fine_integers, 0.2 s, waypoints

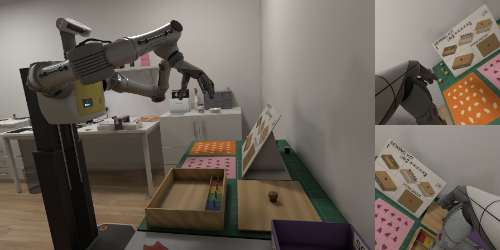R 666 -102 354, 0 0 -100, 100 0 0, 104, tips 9 -10 133, 25 112 135, 7 113 135, -11 113 131. L 581 342 340, 0 0 -100, -100 0 0, 104, tips 9 10 133, 25 -112 135, 6 -113 135, -11 -113 131. Base. Camera 820 -1007 430, -21 96 -21, 98 20 -8
66639,-10221,35358,22212,22211,-43,10370,876,-995,13308,2489,11223,13492,653,11267,13535,-1139,11307,13135,58110,34211,34033,22205,-22194,-4,10370,877,991,13309,2491,-11246,13485,647,-11257,13531,-1139,-11328,13127,0,0,0

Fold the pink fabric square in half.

66673,-10274,35335,22216,22215,-21,10370,877,-993,13309,2491,11221,13493,655,11266,13535,-1140,11305,13136,58147,34153,34043,22213,-22206,-9,7442,877,991,13309,1634,-11252,13477,615,-4739,8971,-1167,-4258,8791,21,-34,0
